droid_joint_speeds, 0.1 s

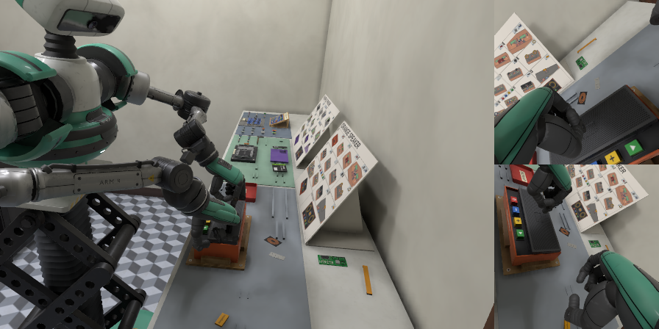R joints 103 84 -113 130 75 -42 10, 407 -215 929, 0 0 -100, 77 64 0, 10, tips 18 29 107, 18 64 108, 6 44 74, -10 41 66, -21 39 60. L joints 72 31 -87 120 31 -88 82, 427 -4 907, 2 1 -100, -100 9 -2, 0, tips 28 -51 84, 16 -53 126, 6 -44 81, -10 -41 76, -24 -39 72. Torso joints 277. Base. Camera 453 -794 1347, 2 93 -37, 100 0 5

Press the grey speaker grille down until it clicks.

[0.00, 0.00, 0.00, 0.00, 0.00, 0.00, 0.00, 0.90, 0.000, 0.000, 0.000, 0.000, 0.000, 0.000, 0.000, 0.000, 0.000, 0.000, 0.000, 0.000, 0.000, 0.000, 0.000, 0.00, 0.00, 0.00, 0.00, 0.00, 0.00, 0.00, 1.00, 0.019, -0.009, 0.008, 0.000, 0.000, 0.000, 0.000, -0.007, -0.026, 0.000, -0.004, -0.016, 0.002, 0.001, -0.016, 0.000, 0.000, 0.000, 0.00]
